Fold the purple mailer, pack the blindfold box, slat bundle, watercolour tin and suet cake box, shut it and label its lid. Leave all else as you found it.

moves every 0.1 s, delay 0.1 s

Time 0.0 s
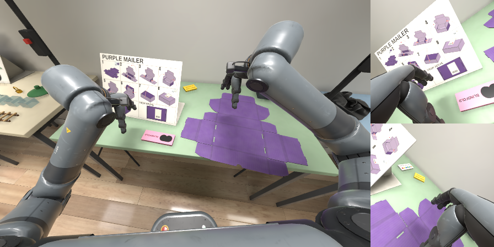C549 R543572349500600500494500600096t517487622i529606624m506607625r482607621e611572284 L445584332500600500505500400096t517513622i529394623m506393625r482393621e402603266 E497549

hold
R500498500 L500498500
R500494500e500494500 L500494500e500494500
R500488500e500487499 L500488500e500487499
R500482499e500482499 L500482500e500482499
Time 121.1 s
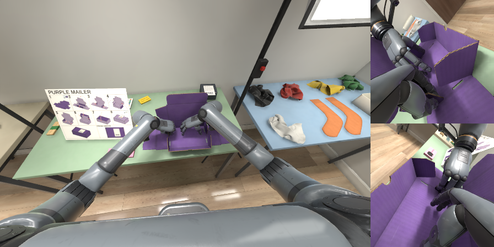C552 R510651355505600501400505508088t517495624i528600625m506600626r483600621e580608282 L475658356497597526401501485000t515460622i524448623m506445624r487444621e415612263 E496552

R510471483503510498500t500498499i500499499m500501499r500498500
R516482470506517497500t500493499i501504499
R521488460508521497500t500499499i500501499m500500499r500498500e524514447
R522493455508522497500t500494498i500501499e521513439
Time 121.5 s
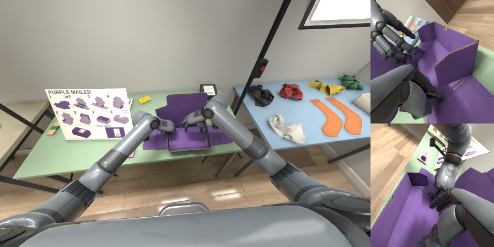C552 R514639347509599506403507523079t517502625i528596626m506599625r483598621e587610274 L475658356497597525401501485000t515460622i524448623m506445624r487444621e415612263 E496552

R521497454507520497500t500505500i500496500e517507439
R516503455504512498500t500493498i500503499
R512509458i500502499
R508512467
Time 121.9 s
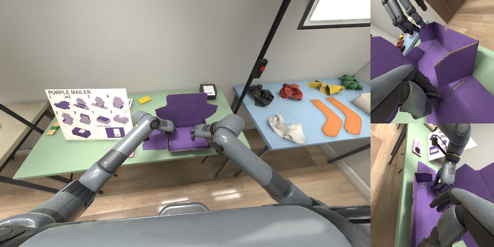C552 R524638325514598513413506549079t517501624i528596625m506597624r483597621e597613244 L475658356497597525401501485000t515460622i524448623m506445624r487444621e415612264 E496552

R506510477
R503506489
hold
hold
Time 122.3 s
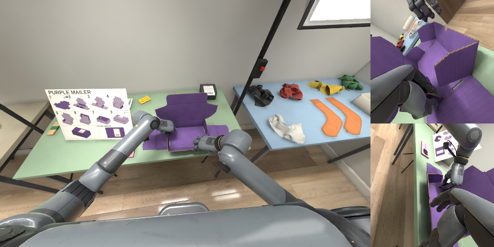C552 R526640316515598513413506549084t517497623i528597625m506597624r483597621e599611236 L475658356497597526401500485000t515460622i524448623m506445624r487444621e415612264 E496552

hold
hold
hold
R500502503
R500503503
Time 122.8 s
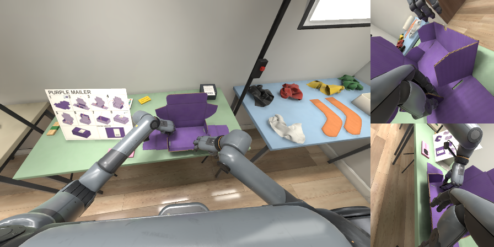C552 R526641316515598513413507549084t517497623i528597625m506597624r483597621e599611237 L475658356497597526401500485000t515460622i524448623m506445624r487444621e415612264 E496552

hold
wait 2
Rt500499500i500501500m500498500
Rt500497500i500503500m500481496r501491500
Rt500494500i501506500m500456478r503465490
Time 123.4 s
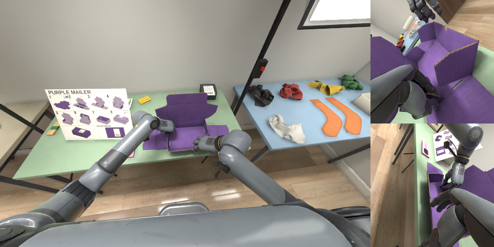C552 R526641316515598513413507549083t517496623i528598625m506592624r483595621e599611237 L475658356497597526401500485000t515460622i524448623m506445624r487444621e415612264 E496552

Rt500492499i500507499m500453461r504448467
Rm500468458r503455453
Rt500496499m500488472r501478457
hold
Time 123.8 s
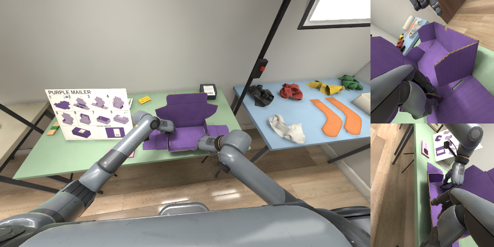C552 R526641316515598513413507549069t517488622i529602625m506545580r487541577e599611237 L475658356497597526401500485000t515460622i524448623m506445624r487444621e415612264 E496552

Rm500499495r500499491
Rt500501500i500501499r500500497
R499505503t500502501i500499500
R499510503t500504501
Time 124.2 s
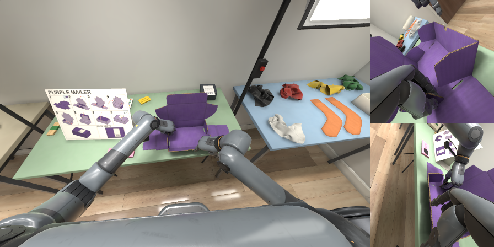C552 R526642316515598513413507549067t517488622i528599626m506544575r487540567e598611237 L475658356497597526401500485000t515460622i524448623m506445624r487444621e415612264 E496552

R499514503
R500515502t500505501
R500515503t500505501i500503499
R499513503t500510502i500497500m500500499r500500498
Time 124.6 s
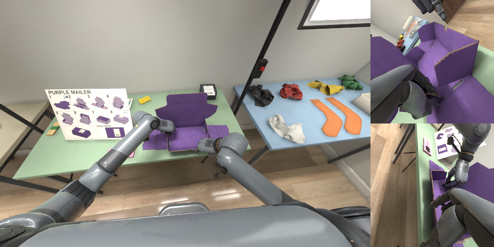C552 R526647317515598513413507549061t517492623i528596626m506544575r487540567e598611236 L475658356497597526401500485000t515460622i524448623m506445624r487444621e415612264 E496552

R498512504t500503500i500502498m500501500r500500499
R497510506i500502498m500500501
R495507512m500500501r500500501
R492503517
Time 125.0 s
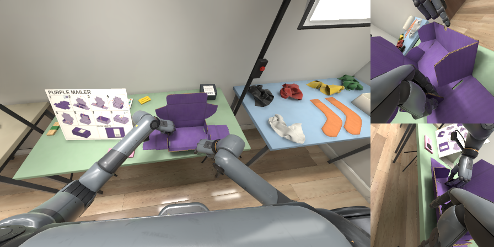C552 R524651319515598513413507549056t517497623i528595626m506544575r487540566e596612237 L475658356497597526401500485000t515460622i524448623m506445624r487444621e415612264 E496552

R491501519i500503499
R491499518i500501500
R493497517
R495496515i500499500
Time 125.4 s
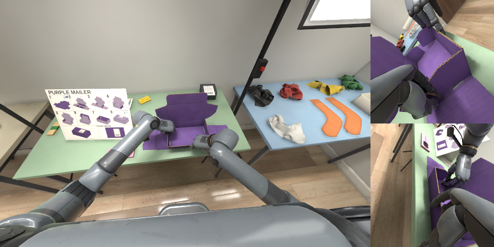C552 R521651326515598512413507549057t517496623i528596625m506544575r487540567e593615245 L475658356497597526401500485000t515460622i524448623m506445624r487444621e415612264 E496552

R496496515
R496497514e493503510
R497498510
R498499506
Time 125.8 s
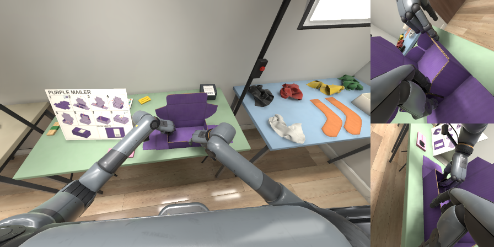C552 R519649330515598512413507549056t517496623i528594625m506544575r487540567e591615249 L475658356497597526401500485000t515460622i524448623m506445624r487444621e415612264 E496552

hold
R500500503i500504499
Lt506470485i499517492
Ri500505499 L499513498503499501500t505476489i499513494m500507497
L499513497509499502500t504480492i499510496m500506498r500503499
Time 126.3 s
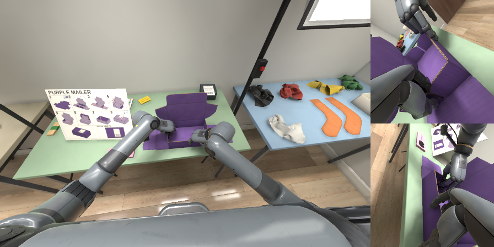C552 R519649331515598512413507549055t517496623i528593625m506544575r487540567e591616250 L475658356497597526401500485000t515460622i524448623m506445624r487444621e415612264 E496552

Ri500506499 L499513496513499503500t504484494i499508497m500505498r500502499
L499513496515500503500t504486495i499507497m500504498
Ri501507498 L500513496515500503500t504488496i499506498r500502499
R499500502 L500512496515500503500t504489497m500504499
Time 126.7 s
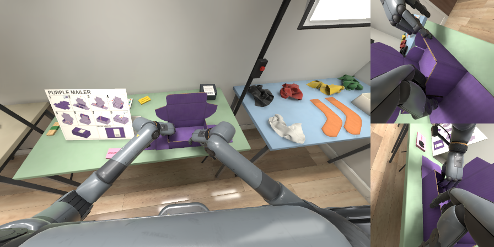C552 R519649331515598512413507549056t517496623i528594625m506544575r487540567e591615249 L475659356493590543401501484000t514460622i524447624m506445624r487443621e413615255 E496552

L500511496516500503500t504489497i500505498m500503499r500501500
L500509496516500503500t504490497
Ri500505500 L500510496516500503500
Ri500504500 L500510497515500503500i500504499
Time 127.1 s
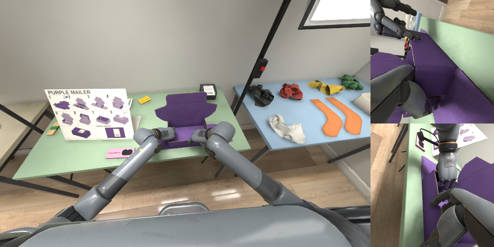C552 R519649331515598512413507549057t517496623i528597624m506544575r487540567e591615249 L475660355489575566401501483000t514461623i524447623m506445624r487444621e416619242 E496552

L499510497510501503500m500502499r500501500
R500501502 L500509498504501502500
Ri500501500
Li500506498m500503499r500501500
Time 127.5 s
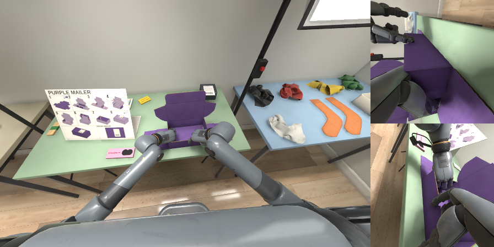C552 R519649331515598512413507549058t517496623i528599625m506544575r487540567e591616249 L475660355488567573401500484000t515462623i524446624m506446624r487445621e417620239 E496552

hold
Ri500500499 L498511498
R500501501i500499500 L498512498r500501500
L498513498
Ri500499500 L498514498
Ri500498500
hold
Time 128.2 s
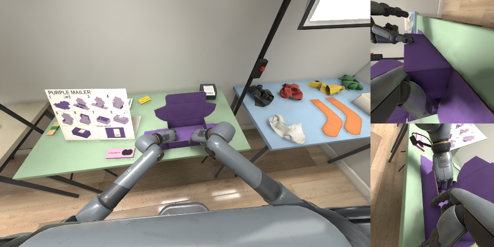C552 R519649331515598513413507549057t517496623i528596625m506544575r487540567e591616249 L475660355488567573401500483000t515462623i524447624m506446624r487446621e417620240 E496552

hold
Lr500502499
Lt504479491i499511495m500505497r500503499
Lt506468483i499518491m500509495r500504498
Lt506466482r500504498
L497514498503500501500i499518491
hold
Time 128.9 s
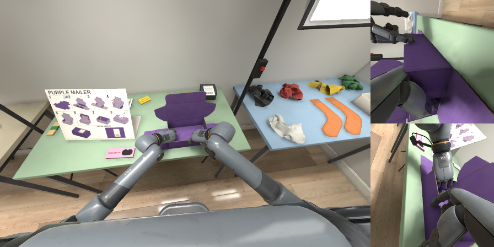C552 R519649331515598513413507549057t517496623i528596625m506544575r487540567e591616249 L475660355488567573401500483000t515461622i524447624m506447623r487447620e417620240 E496552

hold
R508497496t500499500i500501500
R518493493
R527492498499498502500t500498500i500502500
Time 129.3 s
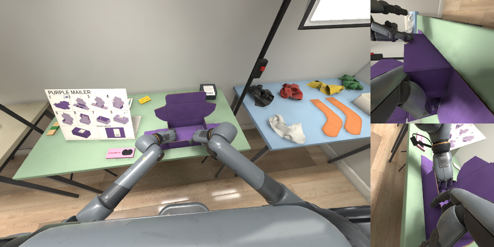C552 R522648329515598513413507549058t517496623i528596625m506544575r487540567e592615248 L476660355488567573401501483000t515460622i524447624m506447623r487447620e417620240 E496552

R535491506498495503500
R546490513496493504500t500497500i500502500e526481497
R554488516496492505500t500499500e526478499
R558488519496492506500t500498500i500502500e524478503
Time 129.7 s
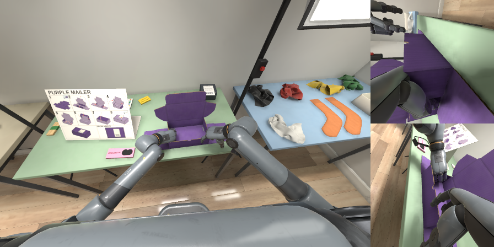C552 R539643332509599511409504542062t516493623i528599625m506544575r487540567e602608245 L475660355488567573401500483000t515461622i524447624m506447623r487447620e417620240 E496552

R557490523496492505500e518481510
R553493531496490504500t500497499i500502500e511485523
R549497539497488503500t500499500
R548499543497488503500t500498500i500502500
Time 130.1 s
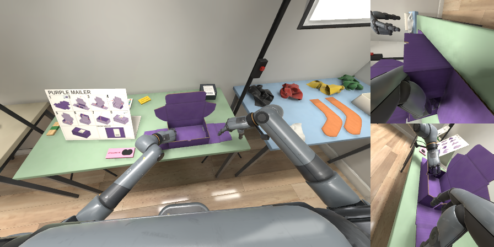C552 R562639343501600507404499528065t516491623i529601625m506544575r487540567e609600249 L475660355488567573401500483000t515460622i524447624m506447623r487447620e417620240 E496552

R547500543497488503500t501500500i500500501
R544500540498489502500t501498499i500502499
R540500536498490502500t500499500i500499500
R531500528498492501500t500497499i500504499
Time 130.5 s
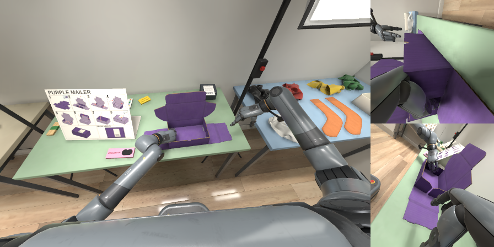C552 R584639361494600502401494508066t517489622i528600625m506544575r487540567e607592275 L475660355488567573401500483000t515460622i524447624m506447623r487447620e417620240 E496552

R521501520499495500500
R511501510500498500500
R504501504t500499500
hold
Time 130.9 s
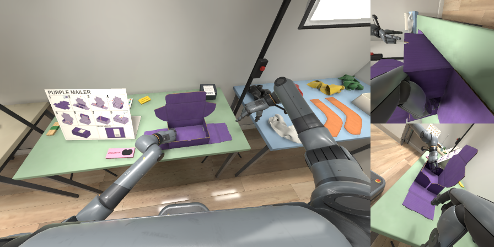C552 R590639366492600501400492504070t517488622i529604624m506544575r487540567e604589282 L475660355488567573401500483000t515461622i524447624m506447623r487447620e417620239 E496552

hold
hold
R499501501
hold
Rm500501511r500499505
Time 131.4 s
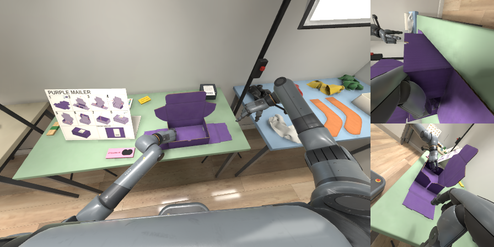C552 R590639366493600502400493504070t517487622i529604624m506544575r487540567e604589282 L475660355488567573401500483000t515461622i524447624m506447623r487447620e417620240 E496552

Rm500510531r500501524
Ri500502499m500538546r499527549
Rm500560537r496554549
Rm500553518r495564529
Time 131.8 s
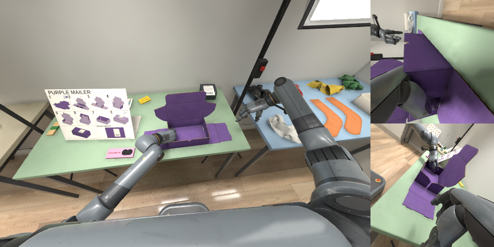C552 R590639366493600502400493504086t517487622i529603625m506576622r486561615e604589282 L475660355488567573401500483000t515461622i524447624m506447623r487447620e417620240 E496552

Rr497537508
Rm500511499r498517498
Rr499508498
R499504502 L497512498
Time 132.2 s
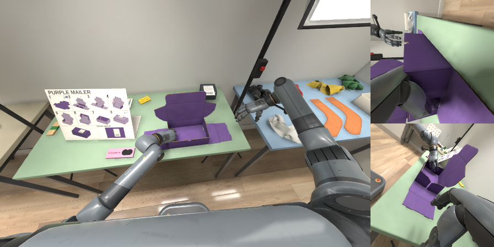C552 R590639366493600502400493504096t517487622i529602625m506606625r483601622e604589282 L475660355488567573401500483000t515461622i524447624m506447623r487447620e417620240 E496552

R499510501 L497509498
R499514501499500501500 L497507498503501500500
R499515500 L496507498504501497500
R499514500500500501500 L495507498504500494500
